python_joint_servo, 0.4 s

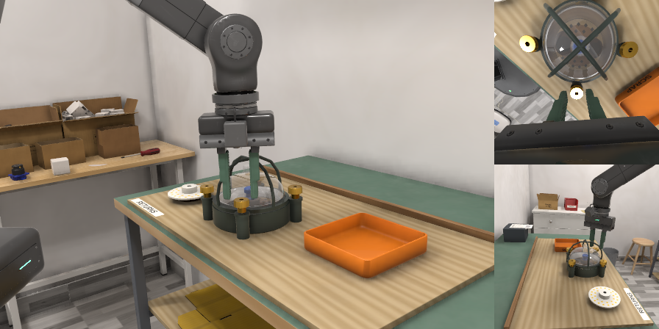R joints -16 37 89 0 54 -76, 542 66 88, 0 0 -100, 100 4 0, 31. Torso joints 413. Camera 616 -608 298, -9 97 -24, 100 8 -5
arm.servo_j([-0.272, 0.651, 1.555, -0.004, 0.935, -1.334])
arm.gripper.move(0.031)
torso.move(0.413)

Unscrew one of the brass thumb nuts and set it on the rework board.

arm.servo_j([-0.272, 0.645, 1.554, -0.006, 0.941, -0.379])
